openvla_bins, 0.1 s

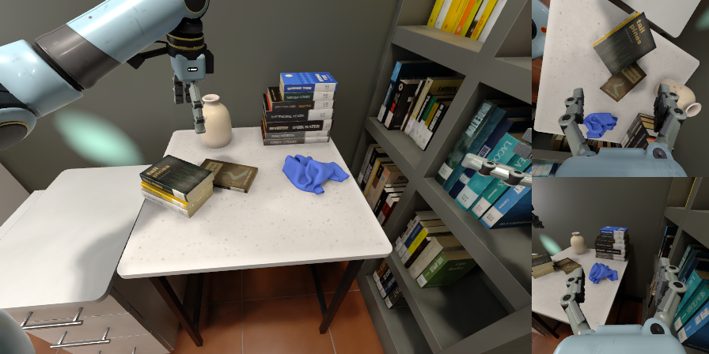R 368 -46 376, -34 -56 75, 94 -26 23, 104. L -168 -137 531, -15 69 71, -46 -69 56, 104. Head 40 41. Camera 1243, 0 -75 -66

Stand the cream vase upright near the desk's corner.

128 128 128 128 128 128 255 127 119 141 132 135 143 255 128 128
